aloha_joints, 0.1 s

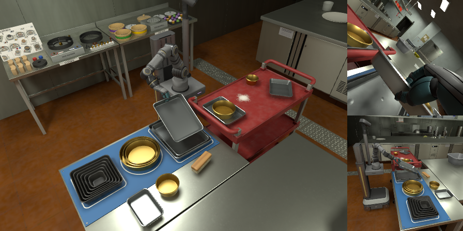R joints 68 18 2 83 56 74 -91, 381 -345 1021, 30 8 -95, 93 18 31, 0, tips 14 32 105, 17 46 103, 4 44 100. Torso joints 434. Base. Camera 1451 -1015 1990, -63 42 -66, 59 81 -5
[1.190, 0.317, 0.033, 1.445, 0.974, 1.292, -1.589, 0.00, 0.014, 0.032, 0.105, 0.017, 0.046, 0.103, 0.004, 0.044, 0.100, 0.434, 0.000, 0.000, 0.000]

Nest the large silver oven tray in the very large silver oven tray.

[1.205, 0.336, 0.035, 1.505, 1.004, 1.267, -1.674, 0.00, 0.014, 0.054, 0.096, 0.017, 0.034, 0.096, 0.004, 0.032, 0.092, 0.434, 0.000, 0.000, 0.000]
